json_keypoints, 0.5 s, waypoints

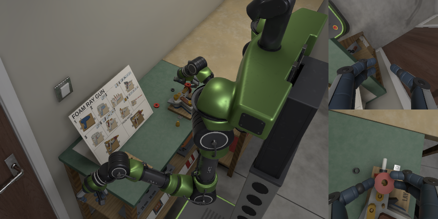R 445 -365 89, 1 -40 -92, -96 -27 11, 31, tips 0 -25 128, 12 21 129, -12 26 131. L 420 459 136, 23 11 -97, 55 80 22, 30, tips 0 24 146, 12 -24 146, -12 -23 146. Base. Camera -106 829 1281, 34 -59 -73, -85 -53 3
{"right": {"points": [444.3, -317.7, 199.0, 469.9, -358.3, 86.0, 421.1, -372.3, 91.6], "thumb": [0.0, -24.5, 128.3], "index": [11.5, 20.9, 129.0], "middle": [-11.5, 26.5, 131.0]}, "left": {"points": [392.1, 445.9, 252.0, 433.8, 479.4, 141.6, 406.1, 438.9, 130.4], "thumb": [0.0, 24.2, 145.7], "index": [11.5, -23.6, 146.4], "middle": [-11.5, -22.9, 146.5]}, "base": [0.0, 0.0, 0.000]}

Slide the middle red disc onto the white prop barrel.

{"right": {"points": [454.2, -487.9, 165.2, 463.9, -424.8, 62.1, 428.4, -432.1, 60.6], "thumb": [0.0, -21.4, 126.6], "index": [11.5, 19.3, 129.1], "middle": [-11.5, 20.3, 129.3]}, "left": {"points": [392.3, 445.7, 252.1, 433.9, 479.3, 141.7, 406.1, 438.7, 130.4], "index": [11.5, -24.5, 146.9], "middle": [-11.5, -22.7, 146.1]}, "base": [0.0, 0.5, 0.000]}
